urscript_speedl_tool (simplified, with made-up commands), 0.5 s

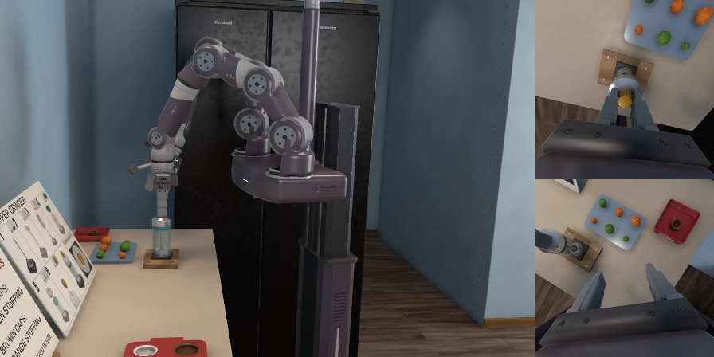R -357 393 1884, -28 91 -31, -74 0 67, 72. L -304 420 1692, 0 100 0, -23 0 97, 25. Base. Camera 1456, 1 18 98, 100 -4 0

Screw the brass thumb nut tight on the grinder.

right: speedl(in_tool([0.000, 0.000, 0.000, 0.00, 0.00, 0.00]), a=5)
right: rq_move(60)
left: speedl(in_tool([0.001, -0.001, 0.001, 0.00, 0.00, 0.43]), a=5)
left: rq_move(161)
set_base([0.000, 0.000, 0.000])
